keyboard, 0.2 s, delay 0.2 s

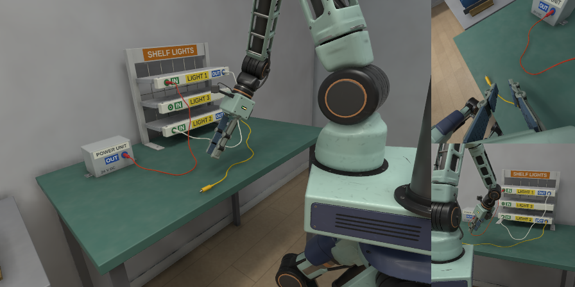R -30 296 750, -52 83 -20, -37 -1 93, 30. Base. Camera 1193, -3 34 94, 100 9 0

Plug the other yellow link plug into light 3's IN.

> a7 f17 s20 q6 j1
